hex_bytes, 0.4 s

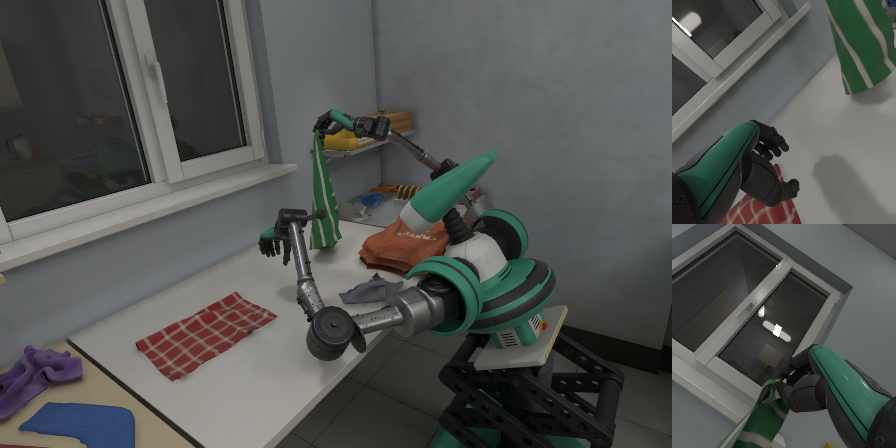R -76 189 1436, -78 48 39, -44 -87 21, 0, tips 15 49 121, 23 59 126, 4 50 124, -13 49 121, -28 51 109. L -218 513 1146, -14 97 19, 54 23 -81, 43, tips 15 -18 124, 21 -76 125, 4 -76 125, -13 -77 121, -28 -79 109. Base. Camera 1442, -3 35 94, 100 9 0

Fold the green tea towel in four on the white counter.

8B58E073F77F8827CAFFF8008008008008008008008008008008008008008008008008008008008008008D0800800800800800800800800800800800800800800800800800800
